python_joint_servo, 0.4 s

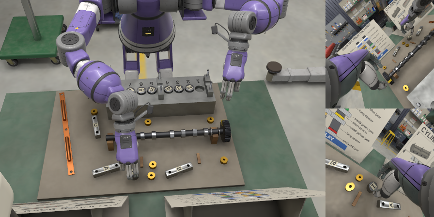R joints 116 20 -94 61 64 -60 50, 707 -89 77, 0 -1 -100, 100 0 0, 43, tips 15 18 124, 24 76 125, 6 76 125, -10 41 66. L joints 132 65 -87 111 82 -72 34, 522 234 217, 0 0 -100, -97 25 0, 46, tips 15 -16 124, 24 -77 125, 6 -77 125, -10 -40 66. Torso joints 430. Base. Camera 1260 -48 1001, -65 6 -76, 8 100 1
right.servo_j([2.023, 0.347, -1.643, 1.073, 1.122, -1.047, 0.865])
right.gripper.move(0.043)
right.move_thumb(0.015, 0.018, 0.124)
right.move_index(0.024, 0.076, 0.125)
right.move_middle(0.006, 0.076, 0.125)
right.move_ring(-0.010, 0.041, 0.066)
left.servo_j([2.300, 1.133, -1.518, 1.942, 1.436, -1.263, 0.596])
left.gripper.move(0.046)
left.move_thumb(0.015, -0.016, 0.124)
left.move_index(0.024, -0.077, 0.125)
left.move_middle(0.006, -0.077, 0.125)
left.move_ring(-0.010, -0.040, 0.066)
torso.move(0.430)
base.move(0.000, 0.000, 0.000)

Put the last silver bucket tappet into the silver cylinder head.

right.servo_j([2.002, 0.344, -1.658, 1.072, 1.104, -1.022, 0.885])
right.move_thumb(0.015, 0.019, 0.124)
right.move_ring(-0.010, 0.041, 0.065)
left.servo_j([2.302, 1.133, -1.518, 1.941, 1.437, -1.264, 0.595])
